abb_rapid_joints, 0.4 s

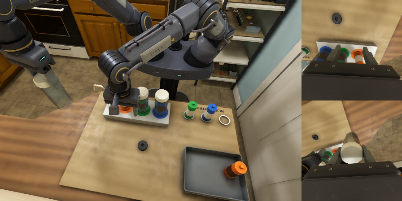R joints 15 35 18 48 -31 98 -172, 558 -371 316, 0 0 -100, -22 -98 0, 56. L joints -41 68 -5 44 -11 81 42, 531 -154 167, 0 0 -100, 2 -100 0, 64. Torso joints 524. Base. Camera 814 -12 660, -58 -9 -81, -17 98 1
T_ROB_R: MoveAbsJ [15.2,34.6,18.3,47.6,-30.7,97.6,-172.1], vmax, fine, tool0;
T_ROB_R: g_MoveTo 56.4;
T_ROB_L: MoveAbsJ [-40.7,68.2,-5.0,44.1,-10.9,80.6,42.5], vmax, fine, tool0;
T_ROB_L: g_MoveTo 64.1;
Set_torso [523.6];
Set_base [0.0,0.0,0.0];

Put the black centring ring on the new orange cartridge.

T_ROB_R: MoveAbsJ [15.2,34.6,18.3,47.6,-30.7,97.7,-172.1], vmax, fine, tool0;
T_ROB_R: g_MoveTo 46.4;
T_ROB_L: MoveAbsJ [-32.6,73.1,-5.9,43.8,-12.0,73.8,35.9], vmax, fine, tool0;
